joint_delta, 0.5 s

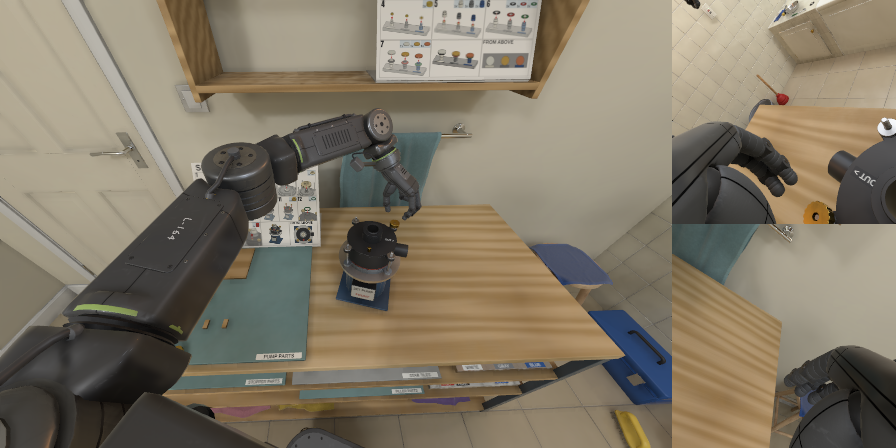R joints 26 106 -3 119 97 -71 29, 419 -385 383, 0 0 -100, 100 0 0, 81, tips 13 -10 103, 18 89 104, 3 90 105, -11 90 102, -24 88 86. L joints 97 14 -95 51 132 -78 -70, 592 14 263, 0 1 -100, 23 97 0, 32, tips 13 -17 104, 20 -62 105, 5 -61 105, -8 -34 55, -18 -33 50. Torso joints 714. Base. Head 18 42. Camera 133 24 612, 71 23 -67, 31 -95 0

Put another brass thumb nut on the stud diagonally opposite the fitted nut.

R504499496501499500500500 L523704476699453606649503t500501500i500498500m500498500l500500500 T501 B500500500
